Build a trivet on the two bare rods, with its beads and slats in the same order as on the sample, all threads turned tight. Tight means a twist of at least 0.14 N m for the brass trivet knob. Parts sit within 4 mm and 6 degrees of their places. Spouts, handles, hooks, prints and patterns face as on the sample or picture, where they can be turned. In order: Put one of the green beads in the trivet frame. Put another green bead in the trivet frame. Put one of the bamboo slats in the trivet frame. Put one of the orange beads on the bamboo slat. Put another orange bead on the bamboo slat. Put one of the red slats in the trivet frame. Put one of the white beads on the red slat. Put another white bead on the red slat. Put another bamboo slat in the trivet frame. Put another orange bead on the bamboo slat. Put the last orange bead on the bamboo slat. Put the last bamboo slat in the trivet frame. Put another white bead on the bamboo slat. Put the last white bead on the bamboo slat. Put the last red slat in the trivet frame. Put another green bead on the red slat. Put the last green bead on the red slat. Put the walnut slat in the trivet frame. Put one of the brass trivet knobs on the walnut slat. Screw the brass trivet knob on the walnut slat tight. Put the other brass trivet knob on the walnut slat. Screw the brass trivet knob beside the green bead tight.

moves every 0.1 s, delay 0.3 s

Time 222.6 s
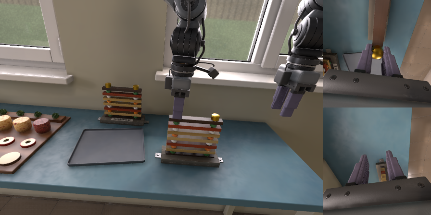C527 R594553361500600500497500400038e659450353 L517563365500600500477500403024e465447392

L500500500500549500510
L500500500500531500500
hold
hold
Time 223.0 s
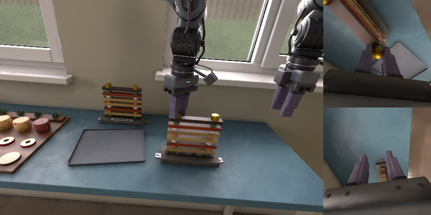C527 R594553361500600500497500400038e659450353 L517563365500600500414500448024e466447393

hold
hold
hold
hold
